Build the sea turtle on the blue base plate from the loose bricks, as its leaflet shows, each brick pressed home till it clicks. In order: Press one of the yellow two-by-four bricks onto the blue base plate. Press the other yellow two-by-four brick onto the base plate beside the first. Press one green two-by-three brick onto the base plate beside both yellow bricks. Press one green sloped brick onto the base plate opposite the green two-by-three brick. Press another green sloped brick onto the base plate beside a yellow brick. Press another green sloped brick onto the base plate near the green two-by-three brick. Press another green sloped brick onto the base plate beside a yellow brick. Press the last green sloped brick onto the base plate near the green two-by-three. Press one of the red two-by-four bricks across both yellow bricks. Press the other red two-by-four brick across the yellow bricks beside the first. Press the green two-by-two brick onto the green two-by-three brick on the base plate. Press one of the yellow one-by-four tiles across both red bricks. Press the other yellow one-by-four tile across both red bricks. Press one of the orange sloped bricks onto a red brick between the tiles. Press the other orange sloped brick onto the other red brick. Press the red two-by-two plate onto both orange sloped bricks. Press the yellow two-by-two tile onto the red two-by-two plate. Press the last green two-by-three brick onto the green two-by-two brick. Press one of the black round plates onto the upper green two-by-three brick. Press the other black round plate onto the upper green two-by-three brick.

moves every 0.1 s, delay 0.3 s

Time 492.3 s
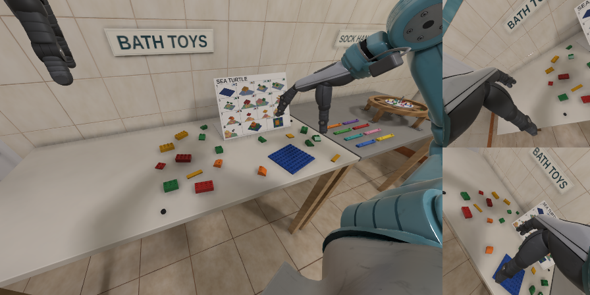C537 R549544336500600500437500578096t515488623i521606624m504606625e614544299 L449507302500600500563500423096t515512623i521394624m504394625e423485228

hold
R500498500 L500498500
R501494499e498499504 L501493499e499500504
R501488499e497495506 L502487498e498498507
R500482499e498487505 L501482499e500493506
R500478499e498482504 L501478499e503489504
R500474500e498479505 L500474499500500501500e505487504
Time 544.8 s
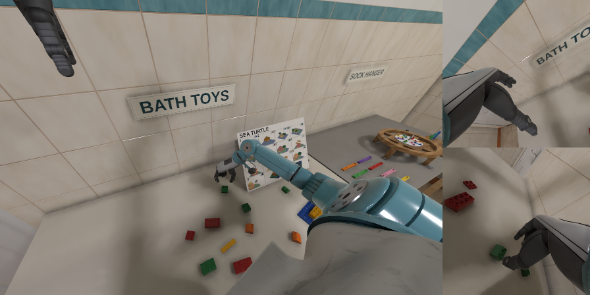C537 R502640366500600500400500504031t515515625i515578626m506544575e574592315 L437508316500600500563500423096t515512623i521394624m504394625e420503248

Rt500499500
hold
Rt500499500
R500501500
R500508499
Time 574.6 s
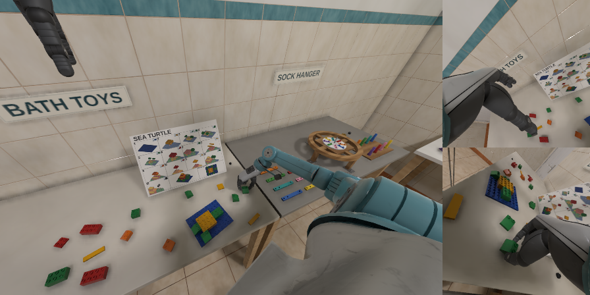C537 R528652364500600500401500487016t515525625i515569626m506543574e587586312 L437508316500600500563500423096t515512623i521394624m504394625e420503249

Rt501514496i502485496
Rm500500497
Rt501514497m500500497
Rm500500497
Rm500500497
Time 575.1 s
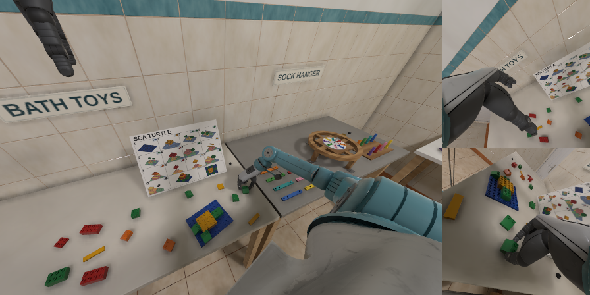C537 R528652364500600500401500487015t515526624i516567625m506543572e587586312 L437508316500600500563500423096t515512623i521394624m504394625e420503248

hold
R500498500m500500497
R499488498
R495478493500498500500m500500497
R483473477500492500500
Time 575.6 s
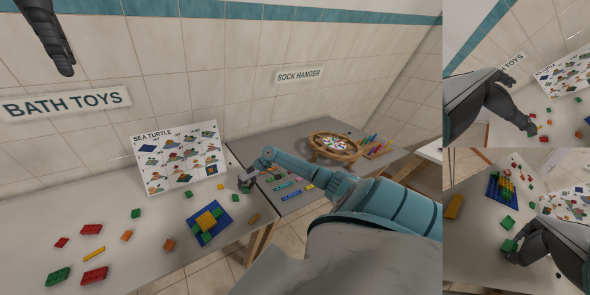C537 R528652364500600500401500487015t515526624i516567625m507543568e587586312 L437508316500600500563500423096t515512623i521394624m504394625e420503248

R472474461499486500500
R465481451499483500500m500501499
R463490447499482500500
R461497446499482501500
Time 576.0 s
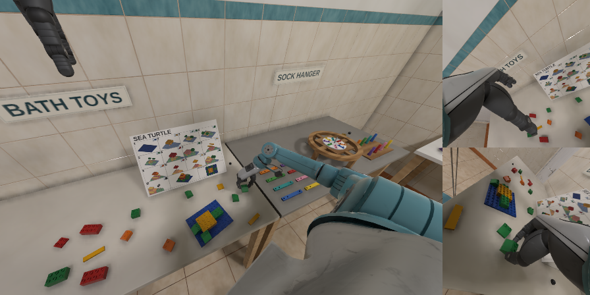C537 R525644359500600501402500482015t515526624i516567625m507544564e590582312 L437508316500600500563500423096t515512623i521394624m504394625e420503248

R462500447500482501500
R466505452500483500500
R472508460499486500500
R481510474499491500500
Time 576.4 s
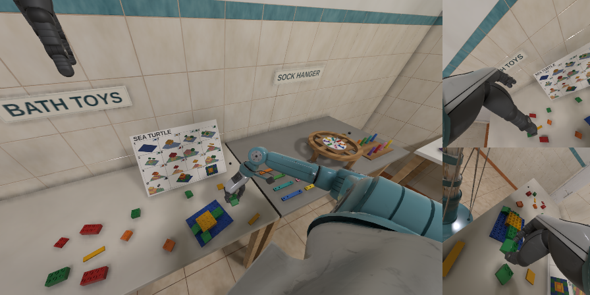C537 R509639337500600500410500457015t515526624i516567625m507544563e588584312 L437508316500600500563500423096t515512623i521394624m504394625e420503249

R490510487
R497507495500499501500
hold
hold
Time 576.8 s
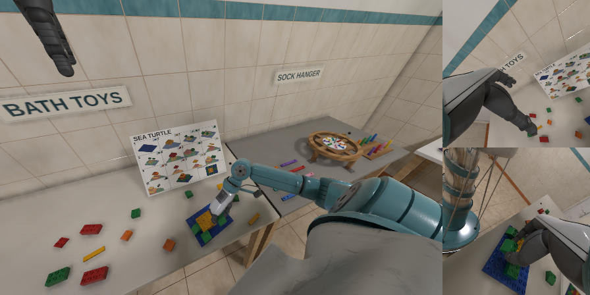C537 R497642320501600500420501440015t515526624i516567625m507544563e580592311 L437508316500600500563500423096t515512623i521394624m504394625e420503249

hold
hold
hold
hold
R499503500500499500500
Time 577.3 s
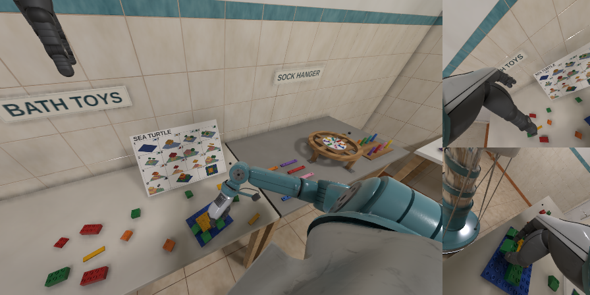C537 R496643319500600500421500439015t515526624i516567625m507544563e579593311 L437508316500600500563500423096t515512623i521394624m504394625e420503248

R499507500
R500510501
R500511500
R500510500
R500507501
R499504501
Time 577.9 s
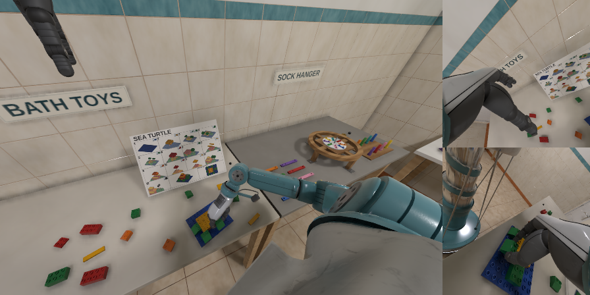C537 R496646319500600500421500438015t515526624i516567625m507544563e578593310 L437508316500600500563500423096t515512623i521394624m504394625e420503248

R499503501
R500502501
hold
R500501500
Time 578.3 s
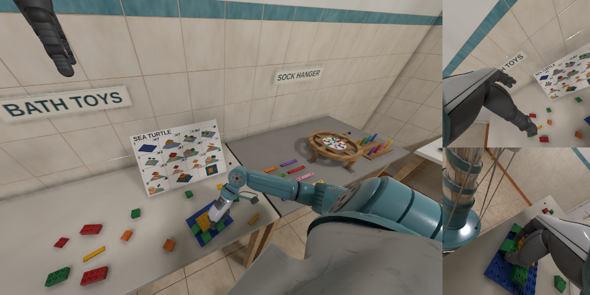C537 R496650319500600500421500438015t515526624i516567625m507544563e577595310 L437508316500600500563500423096t515512623i521394624m504394625e420503248

hold
R499501500
hold
R499501501
R500501501
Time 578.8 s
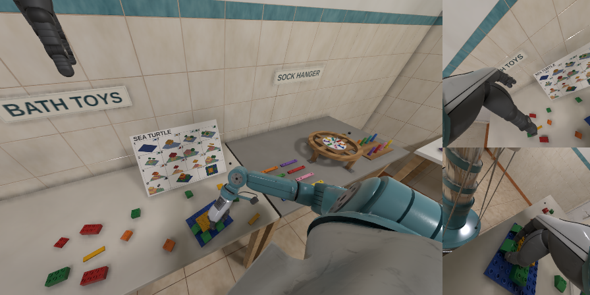C537 R496650319500600500421500438015t516526624i516567625m507544563e577595310 L437508316500600500563500423096t515512623i521394624m504394625e420503249

hold
R500502500
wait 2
R500504500t502518495i502483495
R500507500t503529490i504472489
R500509500t504534486i506467485
R500511500499500499500t504535486i506467485
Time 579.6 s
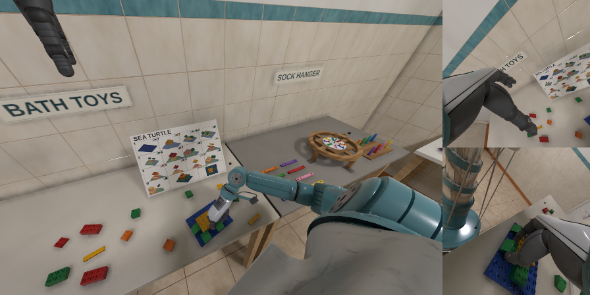C537 R495650320500600500421500438015t516526624i516567625m507544563e577595310 L437508316500600500563500423096t515512623i521394624m504394625e420503249

hold
R501508500t503535486
R501508500500500500500m500501499
hold
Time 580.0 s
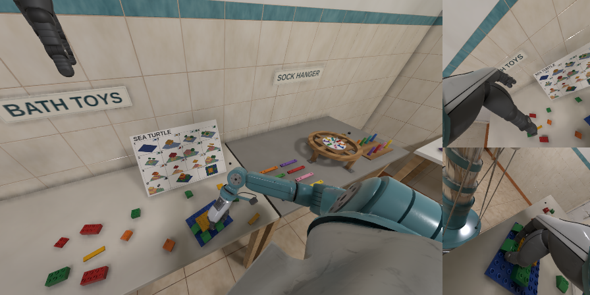C537 R495651320500600500422500438014t516526624i515566625m507544563e576595310 L437508316500600500563500423096t515512623i521394624m504394625e420504249

Rt502527491i504474491
R500505500t500509498i501491498m500499501
R500501500t500499500i500501500
R500501500t500499500i500501500
Rt500499500i500501500
Rt500498500i500501500
Rt500495500i500504500m500500501
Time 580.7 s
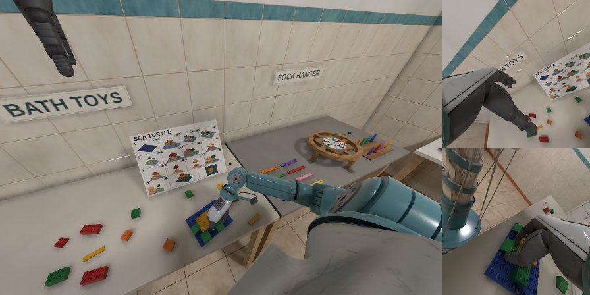C537 R495651319500600500422500438016t516525624i515567625m507544563e577595310 L437508316500600500563500423096t515512623i521394624m504394625e420504249

Ri501506500m500499506
Rt500498500i501504500m500500506
Ri500501500m500500506
R500498500t500497500i500503500m500500505
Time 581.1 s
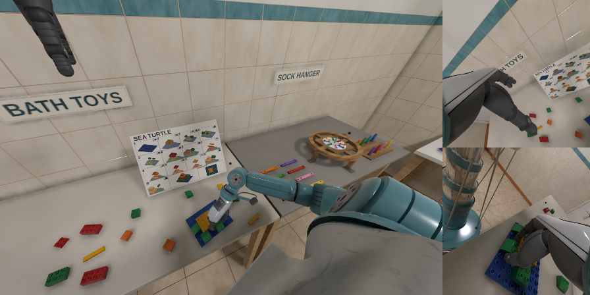C537 R495651319500600500422500438020t516522624i515570625m507544564e577595309 L437508316500600500563500423096t515512623i521394624m504394625e420503249

R501488501m500500504
R502478504500502500500
R504475508500514500500
R508478513500526500500m500500501
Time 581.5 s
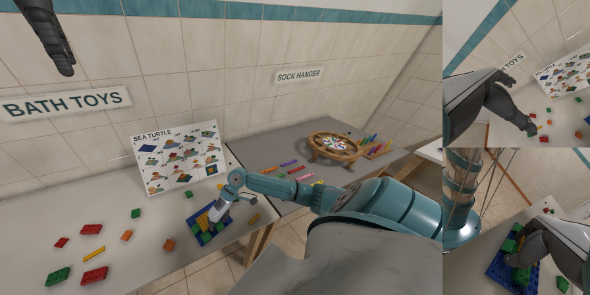C537 R495651319500600500422500438024t516519624i515574625m507544571e577595309 L437508316500600500563500423096t515512623i521394624m504394625e420503248

R509482516500532500500
R509484517500533500500e522491489
R509485517500533500500e519495486
R510487517500533500500e516497485
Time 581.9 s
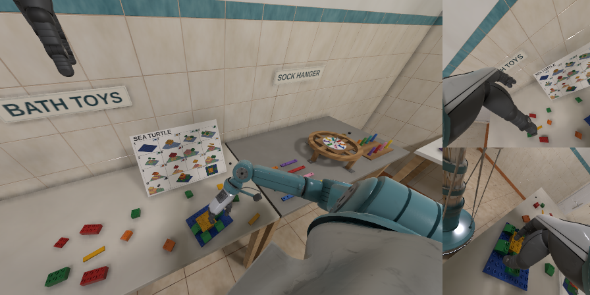C537 R498641323500600500411500455028t515517624i515576625m507544574e583590310 L437508316500600500563500423096t515512623i521394624m504394625e420503248

R510488517500533500500e511501484
R510489517500533500500e506507483
R510490518500533500500e501512483
R510491518500533500500e495516483
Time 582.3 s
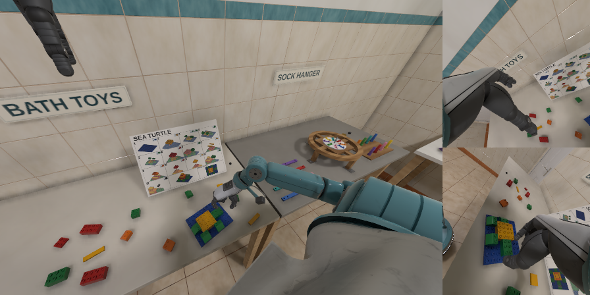C537 R502635330500600500400500503028t515517624i515576625m507544574e592587304 L437508316500600500563500423096t515512623i521394624m504394625e420503248

R510492517500533500500
R509494517500533500500
R509497518500533499500
R509499518500532499500
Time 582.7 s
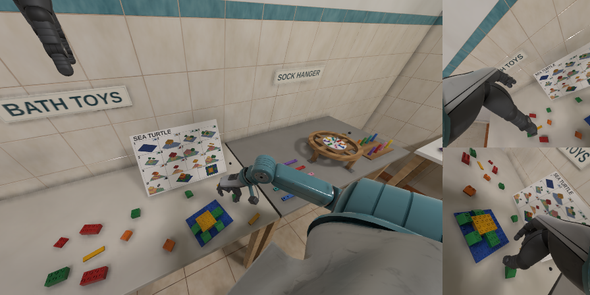C537 R507629339500600499417500556028t515517624i515576625m507544574e591594295 L437508316500600500563500423096t515512623i521394624m504394625e420503248

R509503516500532499500
R509509515501532500500
R508518514501527500500
R506525511500520499500
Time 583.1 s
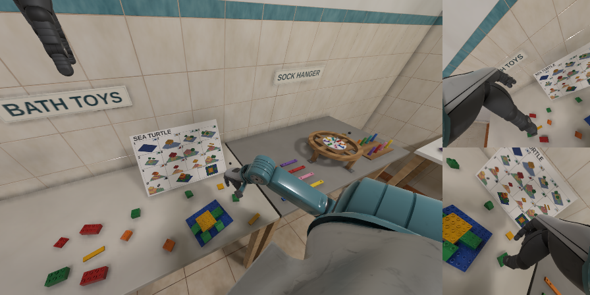C537 R510628346500600499448501585028t515517624i515576625m507544574e585600292 L437508316500600500563500423096t515512623i521394624m504394625e420503248

R503523507500511499500
R501518503
R501510500
hold
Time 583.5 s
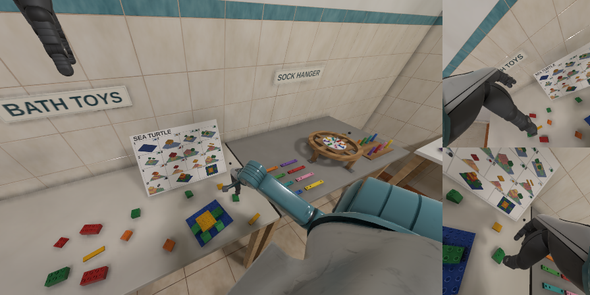C537 R514635352500600499486501599028t515517624i515576625m507544574e576607288 L437508316500600500563500423096t515512623i521394624m504394625e420503248

hold
hold
hold
R500508499500501500500
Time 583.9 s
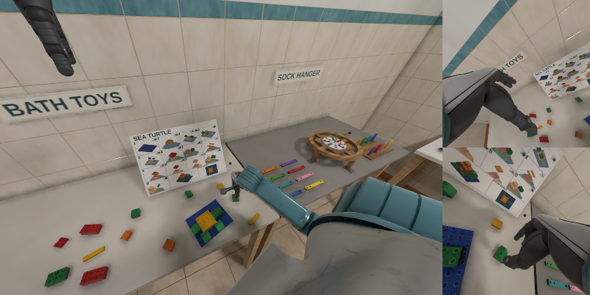C537 R514640352500600500489500599028t515517624i515576625m507544574e575608286 L437508316500600500563500423096t515512623i521394624m504394625e420503248

R501516499
R501521498
R502522499501500500500
R501519499
R500513500t500503500i500498500
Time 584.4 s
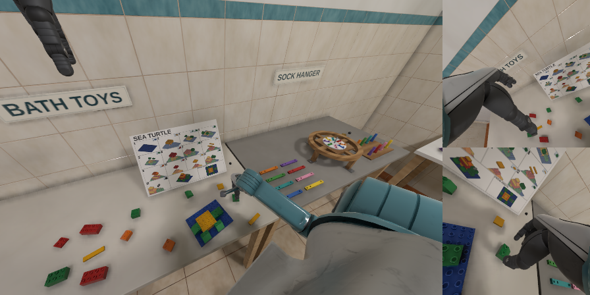C537 R515644352500600499490501600028t515517624i515576625m507544574e575608285 L437508316500600500563500423096t515512623i521394624m504394625e420503248

R500507500t500502500i500499500
R500503500t500507499i500494499m500500499
Rt500503500i500497500m499500500
Rt500504500i500496500m500500499
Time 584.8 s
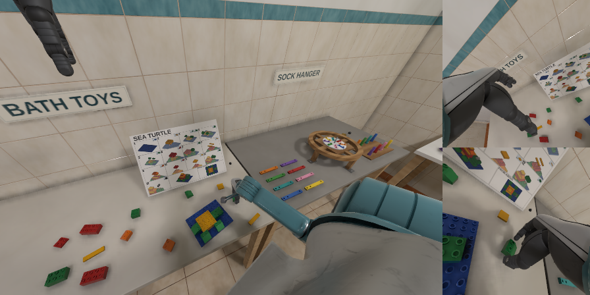C537 R515652352500600500490500599027t516518624i515576625m507544574e575609282 L437508316500600500563500423096t515512623i521394624m504394625e420503248

Rt500500501i500500501m500500501
Rt500503500i500497500
Rt500504500i500496500
Rt500505500i500495500
Rt499504500
Rt499502499i500497499m500500499
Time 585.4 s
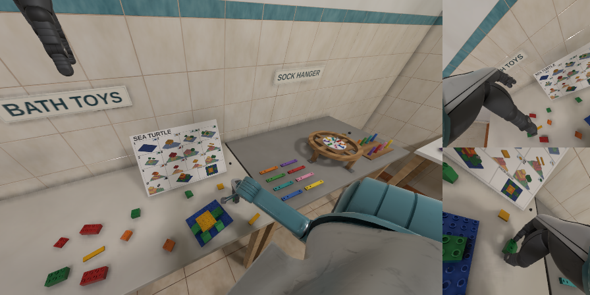C537 R515652352500600500490500599020t516523624i515572625m506544574e575609281 L437508316500600500563500423096t515512623i521394624m504394625e420503248

Rt500508498i501492498m500500497
Rt501513496i501487496
Rt502514497m500500497
Ri502487497m500500497
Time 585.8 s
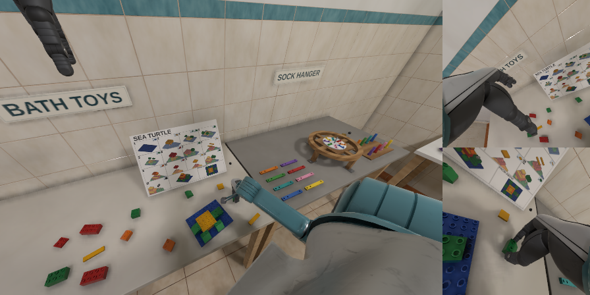C537 R515652352500600500490500599016t515525625i515569626m506544574e575609281 L437508316500600500563500423096t515512623i521394624m504394625e420503248

Rm500500497
Rm500500497
Rt501513497m500500497
R499499500
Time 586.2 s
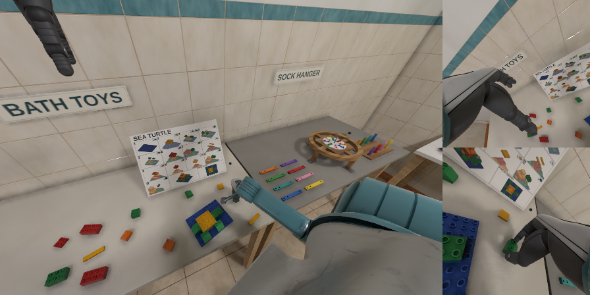C537 R515652352500600500490500599014t516526624i515568625m506544570e575609281 L437508316500600500563500423096t515512623i521394624m504394625e420503248

R497491498500498500500m500500497
R494483496500494500500
R488482494500484501500m500500497
R481485491500474500500
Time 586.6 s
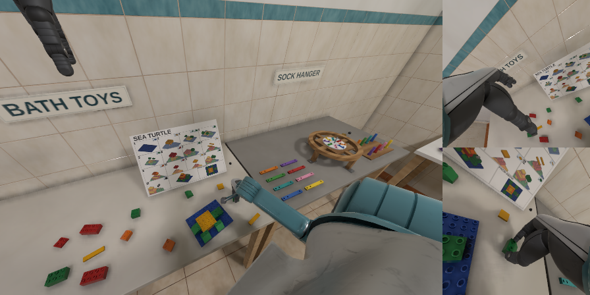C537 R515652352500600500490500599014t516527624i516568625m507544567e575609282 L437508316500600500563500423096t515512623i521394624m504394625e420503248

R478488488500469500500
R477489488499468500500m500501499
R477490488499468500500
R476492487500468501500
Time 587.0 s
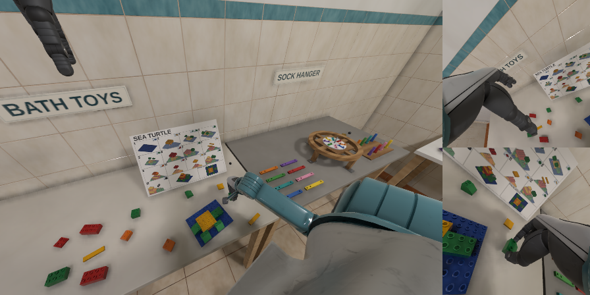C537 R510645349500600501468499595014t516527624i516568625m507544564e579606286 L437508316500600500563500423096t515512623i521394624m504394625e420503248

R476493487500468501500
R476493488499468500500
R476494488499468500500
R476494488499468501500
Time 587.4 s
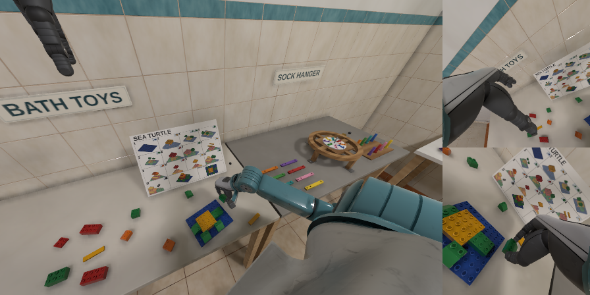C537 R500641343500600501427500569015t516527624i516568625m507545563e583599296 L437508316500600500563500423096t515512623i521394624m504394625e420503248

R476495488499468501500
R476496488500468500500
R476498487500468500500
R476499487499468500500
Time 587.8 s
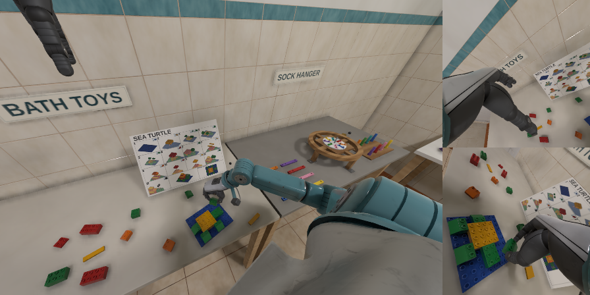C537 R489638338500600500404500527015t516527624i516568625m507545563e580594308 L437508316500600500563500423096t515512623i521394624m504394625e420503248

R477501488499468500500
R478503489500468501500
R480507489500471501500
R483511491500476500500
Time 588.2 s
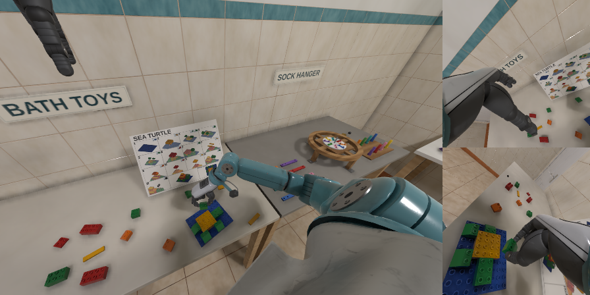C537 R478637332501600499404500474015t516527624i516568625m507545563e565593319 L437508316500600500563500423096t515512623i521394624m504394625e420503248

R489513495500486500500
R495513498
R499508498
R500503499
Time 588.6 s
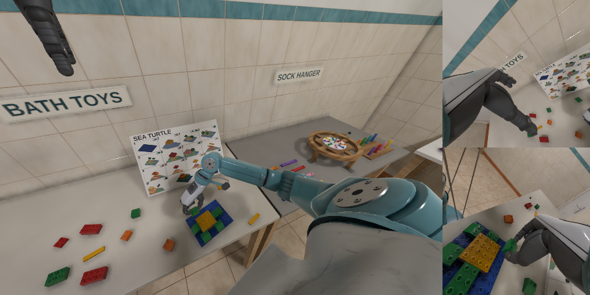C537 R470640328500600499420500440015t516527624i516568625m507545563e554594321 L437508316500600500563500423096t515512623i521394624m504394625e420503248

hold
hold
hold
hold
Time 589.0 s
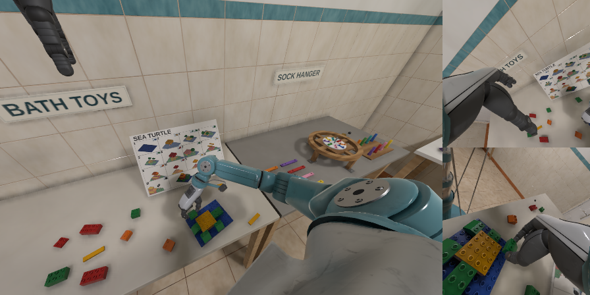C537 R469644327500600499422500437015t516527624i516568625m507545563e551595320 L437508316500600500563500423096t515512623i521394624m504394625e420503248

hold
R501503501501501500500
R501506502
R501509502
R500510500
R500509499
R501507499
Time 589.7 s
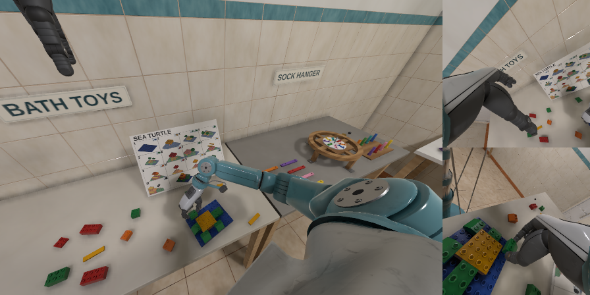C537 R469645328500600500421500438015t516527624i516568625m507545563e552595320 L437508316500600500563500423096t515512623i521394624m504394625e420503248

R501505499
R501503499
R501502499
R501501500
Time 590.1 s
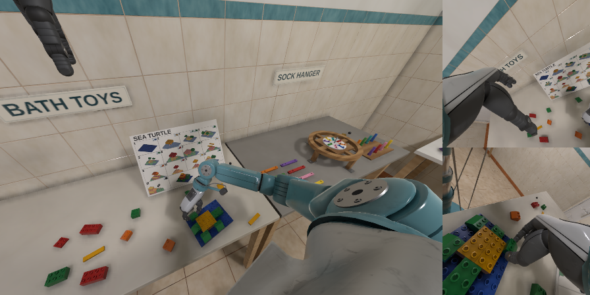C537 R469649327500600500421500438015t516527624i516568625m507545563e552596319 L437508316500600500563500423096t515512623i521394624m504394625e420503248

hold
R500501501
R499501500
hold
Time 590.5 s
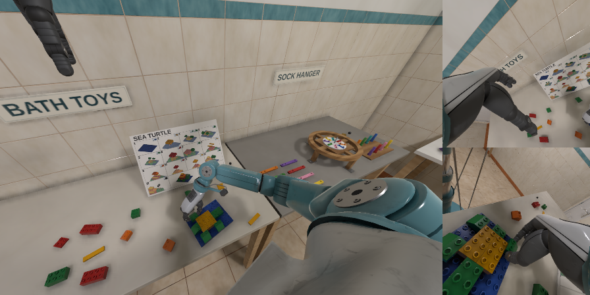C537 R470649327500600500421500438015t516527624i516568625m507545563e552596319 L437508316500600500563500423096t515512623i521394624m504394625e420503248

R499501499
R500501499
hold
R500502500t502514497
hold
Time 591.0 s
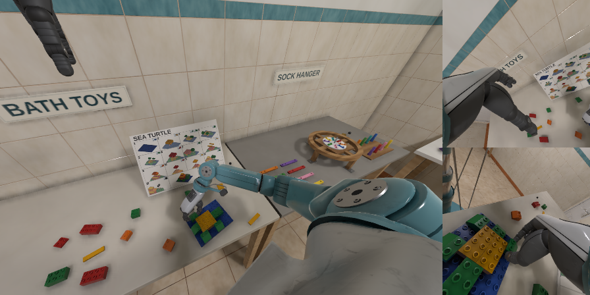C537 R469649327500600500421500438015t516526624i516568625m507545563e552596319 L437508316500600500563500423096t515512623i521394624m504394625e420503248

hold
hold
R500504500t503522493i503478493m500500501
R500507500t504533486i505468486
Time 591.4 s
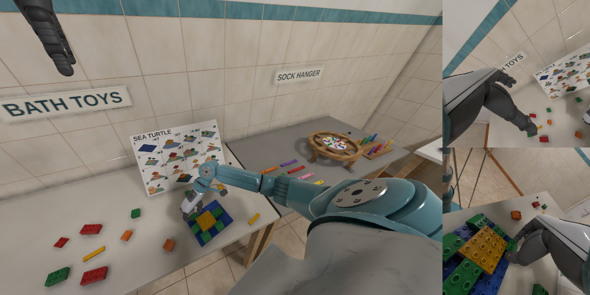C537 R469650327500600500421500438015t516527624i516568625m507545563e552596319 L437508316500600500563500423096t515512623i521394624m504394625e420503249

R501510500t504534486i505468486
R501512500t503535486i505467486
Rm500500499
Ri506467486
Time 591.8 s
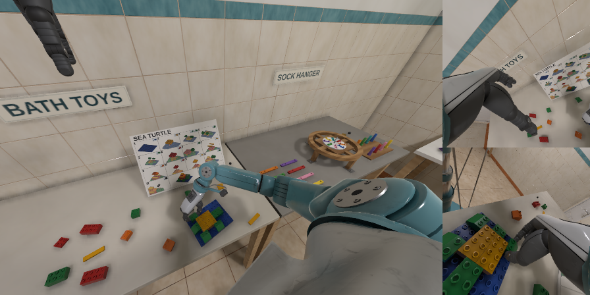C537 R469651327500600500422500438014t517527624i515567625m507545563e551596319 L437508316500600500563500423096t515512623i521394624m504394625e420503249

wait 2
R501505500t502527491i504474491
R501502500t500509498i501491498
R501501500t500499500i499500500
Rt500499500i499501500
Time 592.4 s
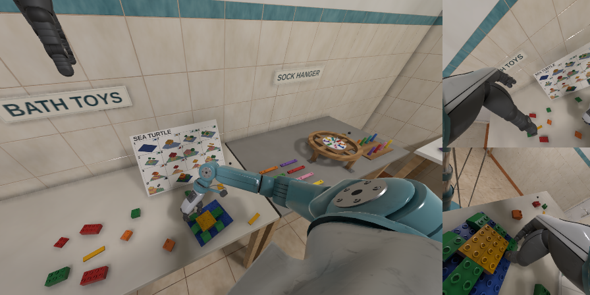C537 R469651328499600500421500438014t516527624i516567625m507545563e551597319 L437508316500600500563500423096t515512623i521394624m504394625e420503249

Rt500498500i500501500
Rt500498500i500501500
Rt500494500i500504500m500500502
Rt499495500i500505500m500499506
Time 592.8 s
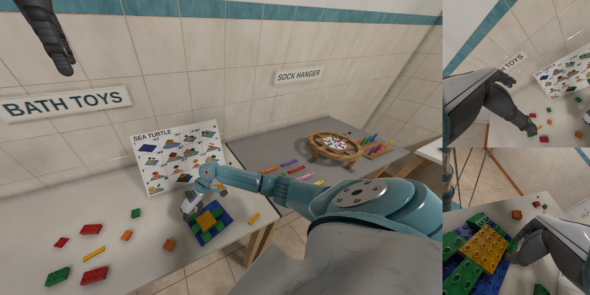C537 R470651327500600500422500438017t516525624i515569625m507545563e552596318 L437508316500600500563500423096t515512623i521394624m504394625e420503248

Rt499497500i500505500m500498507
R499498500t499498500i500504500m500499507
R499489500t500497500i500503500m500500505
R499479503500503500500t500497500i500501500m500501504
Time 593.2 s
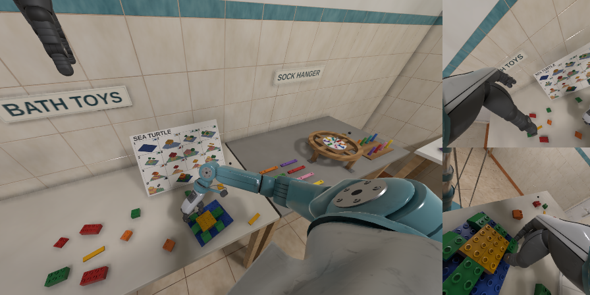C537 R470651327500600500421500438024t516520624i515574625m507544566e552597318 L437508316500600500563500423096t515512623i521394624m504394625e420503248

R497476509500514500500
R494479515500525500500
R493484518500530500500
R492487520500531500500
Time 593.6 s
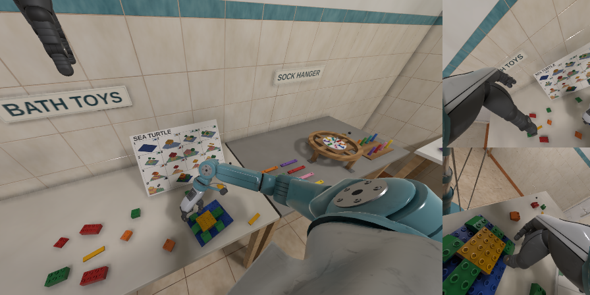C537 R469646328500600500420500439027t515518624i515577625m507543573e552595319 L437508316500600500563500423096t515512623i521394624m504394625e420503248

R492489520500532500500
R492490519500532500500
R492491520500532500500
R492492520500532500500e490509491
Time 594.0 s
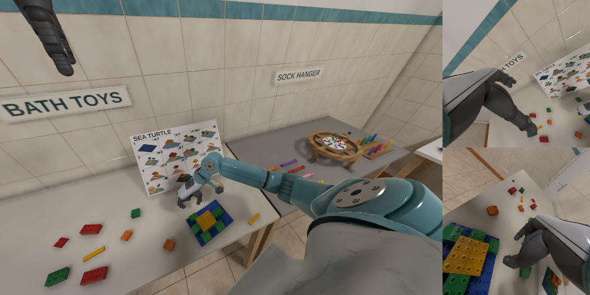C537 R466639335501600500403501477028t515517624i515577625m507544574e556595319 L437508316500600500563500423096t515512623i521394624m504394625e420503248

R492494520500532500500
R492496519500531500500
R492499519500531500500
R492502519501531500500
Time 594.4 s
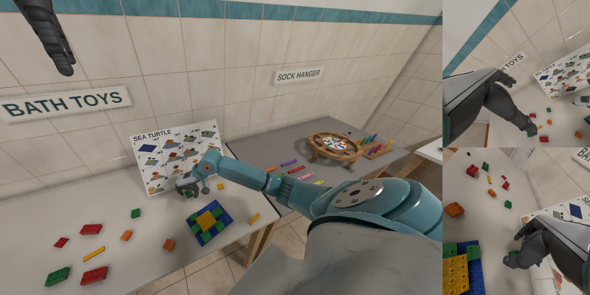C537 R463635344501600500403501525028t515517624i515577625m507544574e553598317 L437508316500600500563500423096t515512623i521394624m504394625e420503248

R493507517501529500500
R494511514500524500500
R497514509500514500500
R499513504
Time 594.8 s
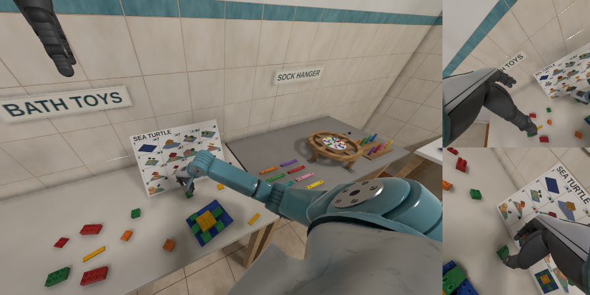C537 R460634352500600499425501566028t515517624i515577625m507544574e545601313 L437508316500600500563500423096t515512623i521394624m504394625e420503248

R500509501
hold
hold
hold
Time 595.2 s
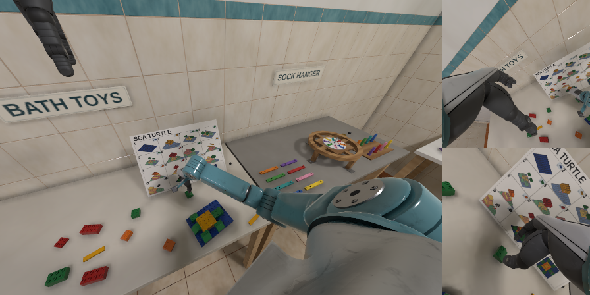C537 R458639357500600499442501581028t515517624i515577625m507544574e539603310 L437508316500600500563500423096t515512623i521394624m504394625e420503248

hold
R500508500501501500500
R501516500501502500500
R501521499501502500500
R500522500500502500500
